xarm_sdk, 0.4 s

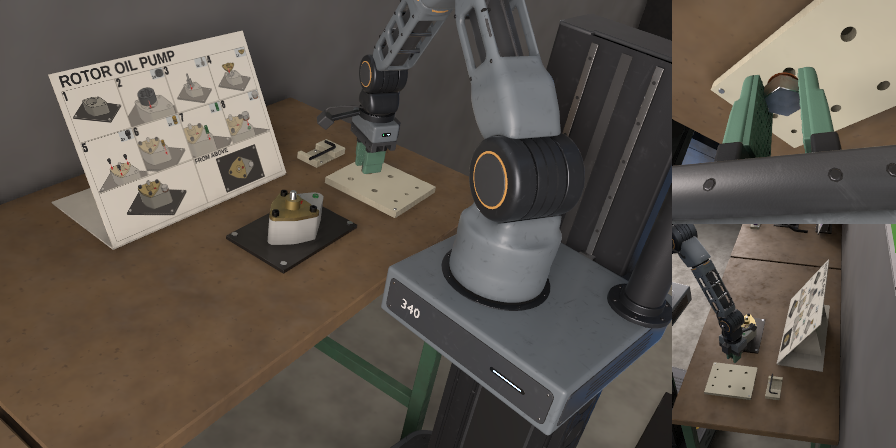R -98 -417 82, -1 -1 -100, -32 -95 1, 23. Base. Camera 832 405 737, -61 -58 -55, -74 66 11
arm.set_servo_cartesian([-97.9, -417.2, 82.1, 179.6, 0.2, -18.5])
arm.set_gripper_position(204)
base.move(0.0, 0.0, 0.0)

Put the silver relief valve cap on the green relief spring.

arm.set_servo_cartesian([1.1, -407.9, 108.5, 179.5, 0.1, 24.7])
arm.set_gripper_position(0)
base.move(-0.1, 0.0, 0.0)
